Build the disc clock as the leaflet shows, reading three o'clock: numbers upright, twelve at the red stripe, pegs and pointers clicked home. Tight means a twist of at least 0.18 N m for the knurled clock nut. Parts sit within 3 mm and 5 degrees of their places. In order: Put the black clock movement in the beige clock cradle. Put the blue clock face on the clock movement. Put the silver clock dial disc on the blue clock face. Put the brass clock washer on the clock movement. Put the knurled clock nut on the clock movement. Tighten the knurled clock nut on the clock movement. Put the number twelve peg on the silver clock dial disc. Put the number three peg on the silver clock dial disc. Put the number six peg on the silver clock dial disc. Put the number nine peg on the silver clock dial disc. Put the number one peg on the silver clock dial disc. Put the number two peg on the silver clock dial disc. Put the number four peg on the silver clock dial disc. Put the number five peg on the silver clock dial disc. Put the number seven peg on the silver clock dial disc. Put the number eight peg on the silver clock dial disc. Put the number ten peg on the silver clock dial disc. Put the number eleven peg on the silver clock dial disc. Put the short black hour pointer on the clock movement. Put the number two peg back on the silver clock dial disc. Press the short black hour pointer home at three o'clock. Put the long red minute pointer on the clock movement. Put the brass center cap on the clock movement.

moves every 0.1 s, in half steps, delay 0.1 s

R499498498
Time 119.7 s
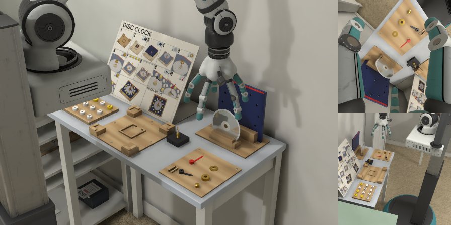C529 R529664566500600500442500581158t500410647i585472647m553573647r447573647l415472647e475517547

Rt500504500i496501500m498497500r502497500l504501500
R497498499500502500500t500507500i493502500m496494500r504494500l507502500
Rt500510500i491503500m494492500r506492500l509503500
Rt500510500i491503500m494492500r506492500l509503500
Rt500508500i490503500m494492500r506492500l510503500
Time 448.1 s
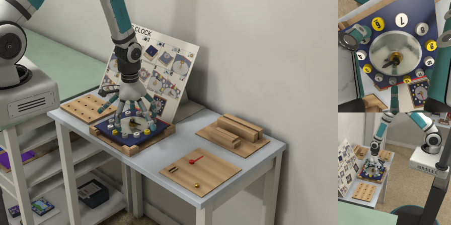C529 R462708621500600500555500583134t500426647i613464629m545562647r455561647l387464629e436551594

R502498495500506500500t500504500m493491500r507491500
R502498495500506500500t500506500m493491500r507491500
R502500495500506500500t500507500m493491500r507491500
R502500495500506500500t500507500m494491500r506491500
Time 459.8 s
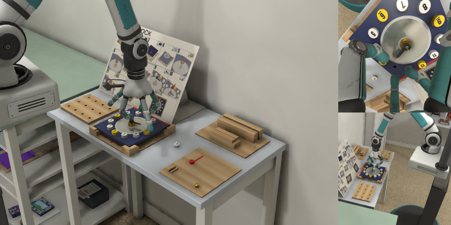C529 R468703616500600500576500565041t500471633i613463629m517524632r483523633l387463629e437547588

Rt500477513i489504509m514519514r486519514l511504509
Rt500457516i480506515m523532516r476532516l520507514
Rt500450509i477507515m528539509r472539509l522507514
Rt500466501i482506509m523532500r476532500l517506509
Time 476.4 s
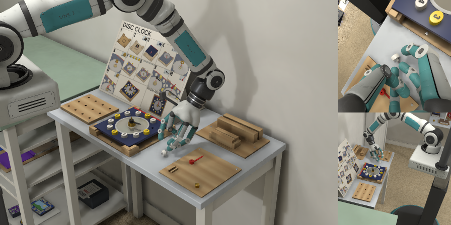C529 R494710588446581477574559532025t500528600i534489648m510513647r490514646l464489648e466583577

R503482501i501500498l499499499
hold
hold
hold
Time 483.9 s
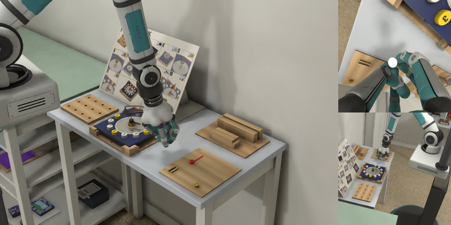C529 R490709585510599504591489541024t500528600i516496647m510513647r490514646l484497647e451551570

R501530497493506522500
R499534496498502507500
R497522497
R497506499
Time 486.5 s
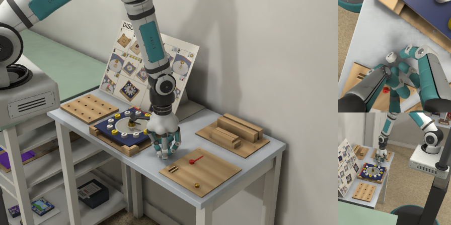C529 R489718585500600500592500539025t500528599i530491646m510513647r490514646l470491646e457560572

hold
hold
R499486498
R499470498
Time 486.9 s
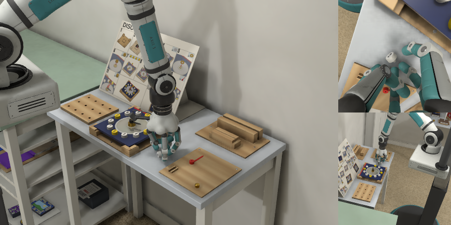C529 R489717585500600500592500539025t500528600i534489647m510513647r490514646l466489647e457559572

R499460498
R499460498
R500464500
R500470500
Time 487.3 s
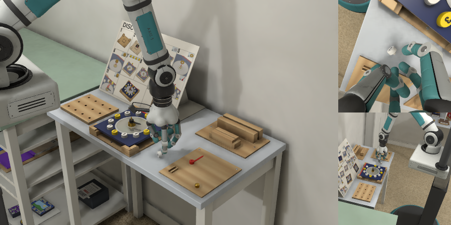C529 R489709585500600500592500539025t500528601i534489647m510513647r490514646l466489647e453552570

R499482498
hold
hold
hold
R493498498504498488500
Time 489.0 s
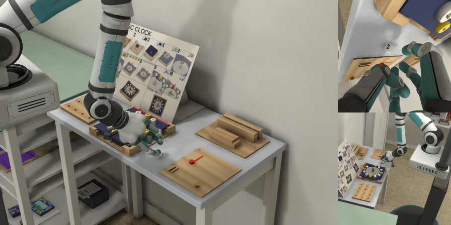C529 R483711582564571529565430529025t500528600i534489647m510513647r490514646l466489647e462568571

hold
hold
hold
Ri493502501l507502501
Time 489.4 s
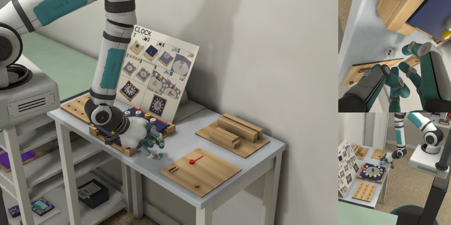C529 R483713583564571529564429529025t500528601i534489647m510513647r490514646l466489647e463569571

hold
Ri492503500l507502500
Ri493502499l507502499
Ri495502499
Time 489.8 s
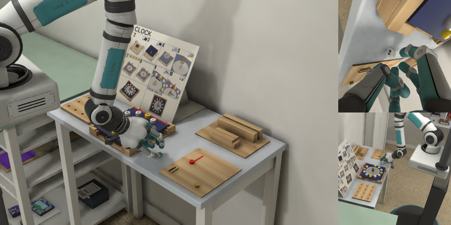C529 R483713583564571529564429529025t500528600i526491647m510513647r490514646l473491647e463569571

hold
hold
hold
hold
R504506499
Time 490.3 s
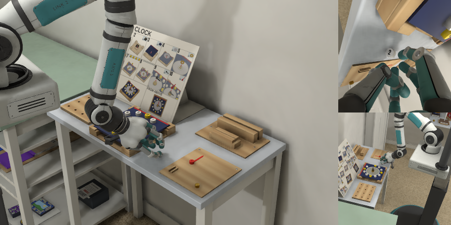C529 R483713583564571529564429529025t500528601i523493647m510513647r490514646l477492647e463569571

R507514502
R507518502t500500499
R507516502
R507516502
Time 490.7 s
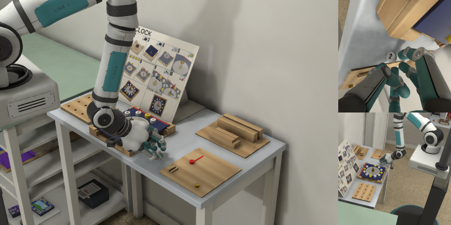C529 R485717583564571529564429529025t500528600i523493647m510513647r490514646l477492647e464573572

R505514502
R504508501
Rt500500501
hold
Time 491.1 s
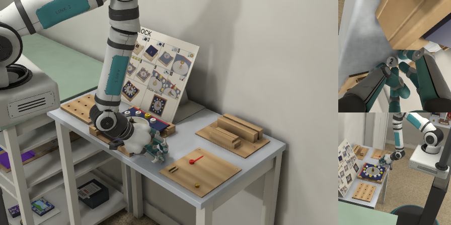C529 R486719584564571529564429529025t500528600i523493647m510513647r490514646l477492647e465575572

hold
Ri494502500l506502500
Rt500500499i493502500
Ri492502499l507502499
Ri491503497l509503498
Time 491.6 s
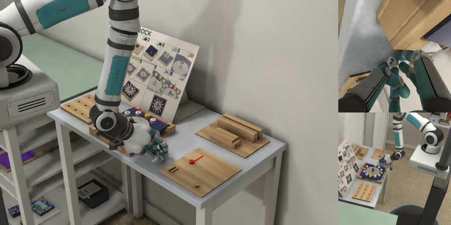C529 R486719584564571529564429529025t500528600i517494647m510513647r490514646l482494647e465575572

Ri490503496l509503497
Ri490503496l509503497
Rl511502495
Ri491501496
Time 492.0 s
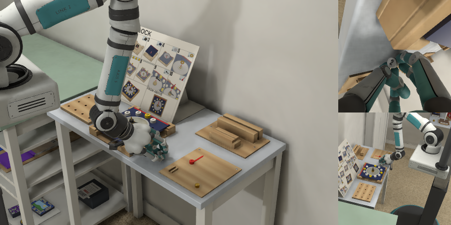C529 R486719584564571529564429529025t500528600i515497647m510513647r490514646l483496647e465575572

Ri491500496
hold
hold
R502498499494500513500
R505496502488500526500
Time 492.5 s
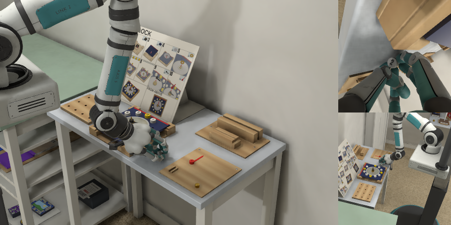C529 R486719584563572529565430530025t500528599i516497647m510513647r490514646l484496647e464573572

R508492504487500530500
R507494502485500531500
R507496502485500531500
R508496504485500531500
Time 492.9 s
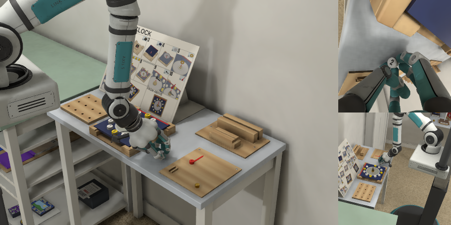C529 R487719584546586520579450536025t500528599i516497647m510513647r490514646l484496647e459562572

R508496504485500531500
R507498502485500531500
R504500501488500526500
R506498498488500521500
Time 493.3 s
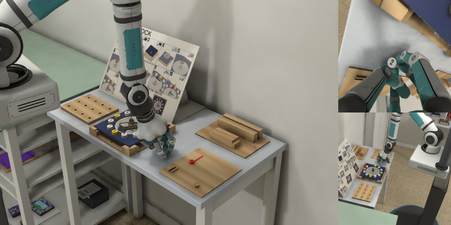C529 R489719585526596510587472540025t500528600i516497647m510513647r490514646l484496647e456558572

R504498501491500518500
R501500508497500516500
R499502504495500515500
R503500497492500513500
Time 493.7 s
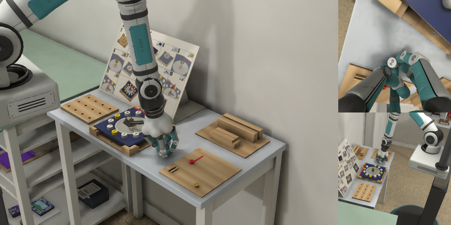C529 R489719586513599505590486542025t500528599i516497647m510513647r490514646l484496647e456559573

R504498494491500512500
R504500499492500513500
R504502501490502520500
R505502502490500525500
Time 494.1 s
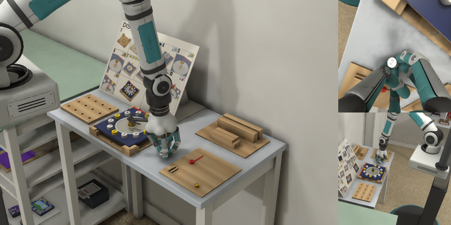C529 R490720585502600499591499542025t500528600i516497647m510513647r490514646l484496647e458561573

R503500503491500518500
hold
R497498499500500500500
Rm500500501
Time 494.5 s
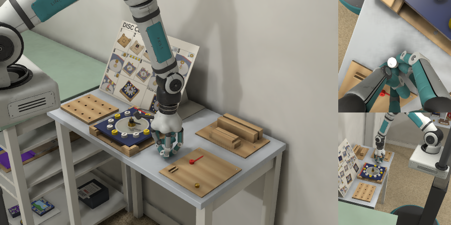C529 R490720586492599494590510541024t500528599i516497647m509513646r490514646l484496647e459563574

Rt500500501
Ri505498500l496498500
Ri506498500l494498500
Ri506498500m501501500l494498500
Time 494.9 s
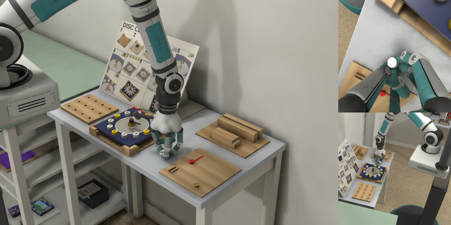C529 R490720586492599494590510542024t500528600i518496647m509512647r490514646l482496647e458563574

R499500498i506498500m501502500l494498500
Ri506498500m502503500l494498500
Ri507498500l493498500
Rt500500499i506498500l492498501
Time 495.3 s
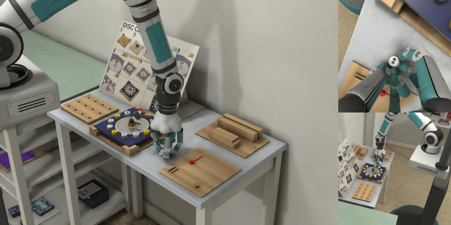C529 R490720586492599494590510542025t500528601i525494647m510513646r490514646l475493647e459563574

Rm501502501
Rm500501502
Rm498499501
Rm497497500
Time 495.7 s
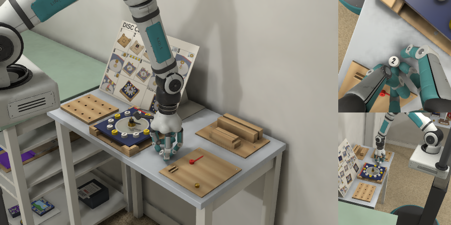C529 R490720586492599494590510542025t500528599i529492647m510514647r490514646l469492648e459563574

Rt500500501m497498501
hold
Rm501501500
Rm503503500
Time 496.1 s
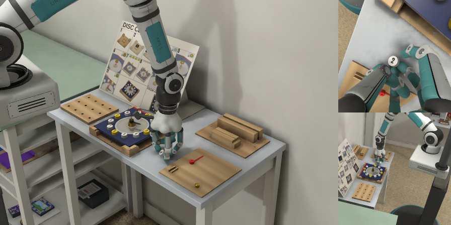C529 R490720586492600494590510542022t500528600i530492647m507511647r490514646l469491648e458563574

R499498498m505505500
R499484498m505504500
R500470500
R500464500i500499500m499500500l499499499
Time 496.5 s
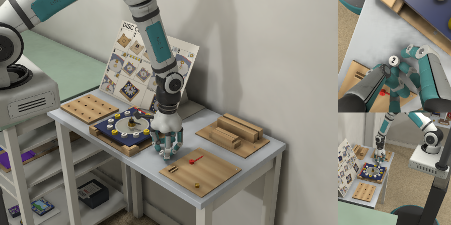C529 R490718586492600494590510542026t500528600i530492647m512515647r490514646l469491648e457561574

R500466500m498498500l499498499
R499480498l499498499
R499492498i500499500
hold
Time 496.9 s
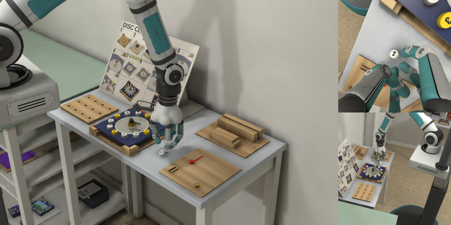C529 R490712586492600494590510542025t500528600i529491647m510514647r490514646l468490647e455558573

hold
R497494499506504487500
R497488497514510474500
R492484494520512465500
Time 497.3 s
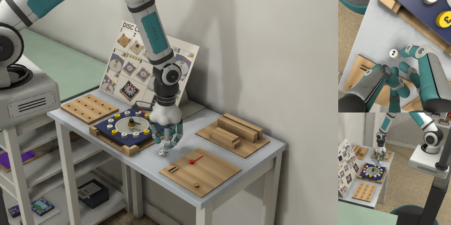C529 R490711586501600499592499538025t500528601i529491647m510513646r490514646l467490647e454554572

R490486495520512461500
R488488496520514455500
R486490496519514453500
R483492495515510452500
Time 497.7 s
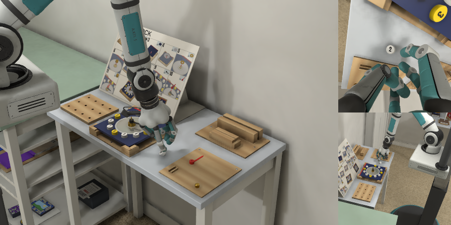C529 R489709586529595511591469528025t500528600i529491647m510513646r490514646l467489647e451550570

R482494496513508453500
R479498495512504451500
R479502495509502452500
R490520495506500470500
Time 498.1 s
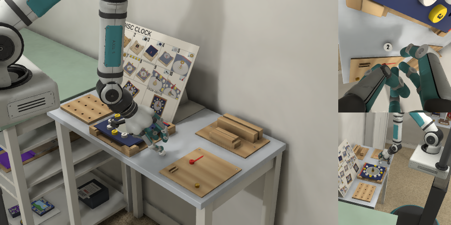C529 R485708585563575517573434519025t500528600i529491647m510513646r490514646l467489647e454559578

R502536499502500489500
R506528500
hold
hold
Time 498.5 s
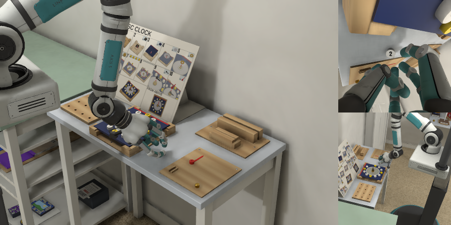C529 R486713585567572518570431519025t500528600i529491647m510513646r490514646l467489647e458567581

hold
Ri494502500l507502501
hold
Rl508502500
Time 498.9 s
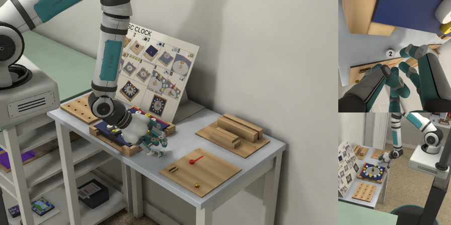C529 R486713585567572518570431519025t500528600i526492647m510513646r490514646l471491648e458567581

Rl505502499
hold
hold
hold
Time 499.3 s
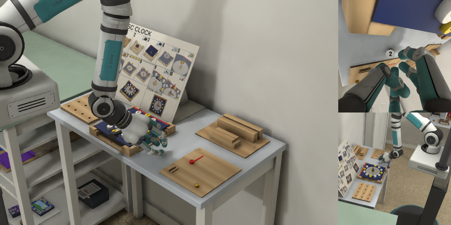C529 R486713585567572518570431519025t500528601i523493647m510513646r490514646l476492647e458567581

hold
hold
R502506499
R504514499
R504516499
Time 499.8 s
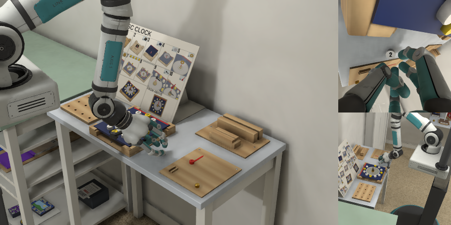C529 R486715585567572518570431519025t500528600i523493647m510513646r490514646l476492647e458569581

R504516501
R506516500
R506514500
R502508499t500500499
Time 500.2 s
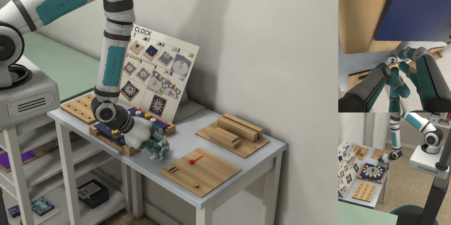C529 R488718586567572518570431519025t500528600i523493647m510513646r490514646l476492647e460573581

hold
hold
hold
Ri494502500l506502500
Rt500500501i493502500
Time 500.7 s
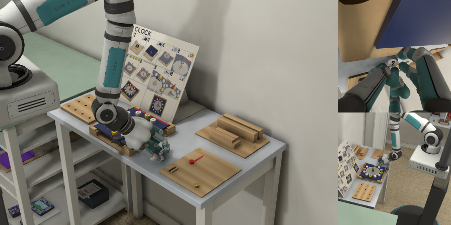C529 R488719586567572518570431519025t500528599i523493647m510513646r490514646l477493647e460573582

Ri493502499l507502499
Ri491503497l509503497
Ri491503496l509503497
Rt500500499i491503496l509502497
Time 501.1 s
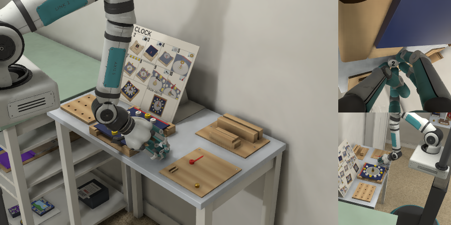C529 R488719586567572518570431519025t500528600i516496646m510513646r490514646l483496647e460573582

Ri491502497l509501497
Rl511500496
hold
Rt500500501
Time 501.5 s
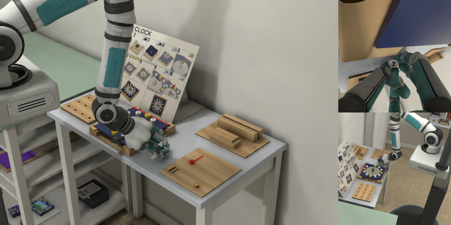C529 R488719586567572518570431519025t500528599i516497647m510513646r490514646l484496647e460573582

hold
hold
R499482498
R499462498
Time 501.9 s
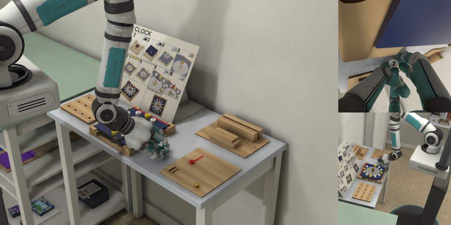C529 R488718586567572518570431519025t500528601i516497648m510513646r490514646l484496647e460572581

R499440498
R497424499
R488418508
R475424519
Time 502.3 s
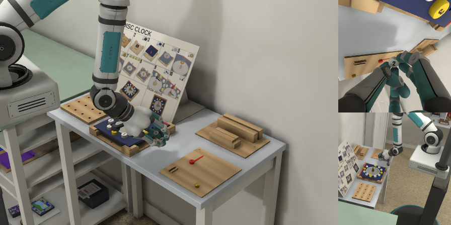C529 R487703587567572518570431519025t500528600i516497648m510513646r490514646l484495647e452556579

R462448530505496507500
R453472540512496515500
R448488544522510526500
R443494548529526534500
